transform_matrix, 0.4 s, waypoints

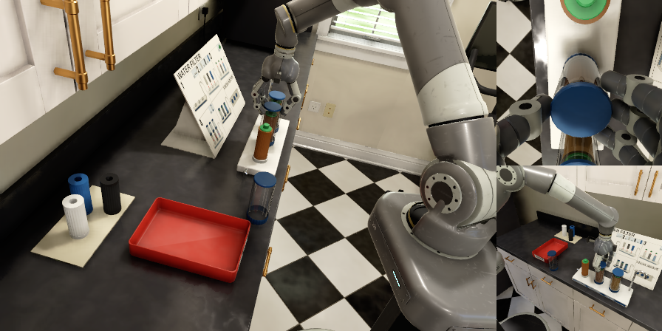R 315 -588 1084, 0 -1 -100, 96 -28 0, 54, tips 0 -38 176, 30 29 177, 0 39 179, -30 27 177. Camera 517 470 1640, -12 -79 -60, -99 4 14
matrix: 0.277 0.961 -0.003 0.315 0.961 -0.277 -0.005 -0.588 -0.006 -0.002 -1.000 1.084; gripper: 0.054; thumb: 0.000 -0.038 0.176; index: 0.030 0.029 0.177; middle: 0.000 0.039 0.179; ring: -0.030 0.027 0.177

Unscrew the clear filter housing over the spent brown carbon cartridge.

matrix: -0.557 0.830 -0.004 0.318 0.830 0.557 -0.002 -0.588 0.001 -0.004 -1.000 1.084; gripper: 0.038; thumb: 0.000 -0.024 0.173; index: 0.030 0.028 0.177; middle: 0.000 0.026 0.177
